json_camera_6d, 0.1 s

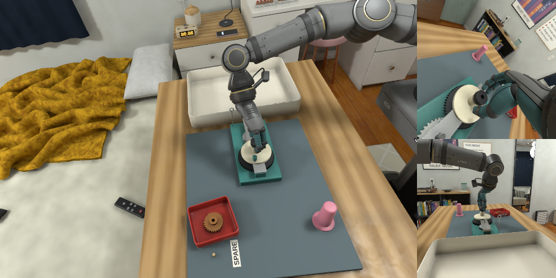R 125 4 673, 13 65 75, 24 71 -66, 37, tips 13 14 105, 20 64 105, 6 64 105. Base. Camera 634, -14 -65 -75
{"arm": {"position": [0.125, 0.004, 0.673], "rotation": [0.962, -0.265, 0.066, 0.241, 0.709, -0.663], "gripper": 0.037, "thumb": [0.013, 0.014, 0.105], "index": [0.020, 0.064, 0.105], "middle": [0.006, 0.064, 0.105]}, "base": [0.000, 0.000, 0.000]}

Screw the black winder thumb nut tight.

{"arm": {"position": [0.127, 0.005, 0.673], "rotation": [0.911, -0.379, 0.162, 0.388, 0.660, -0.643], "gripper": 0.037, "thumb": [0.013, 0.014, 0.105], "index": [0.020, 0.064, 0.105], "middle": [0.006, 0.065, 0.105]}, "base": [0.000, 0.000, 0.000]}
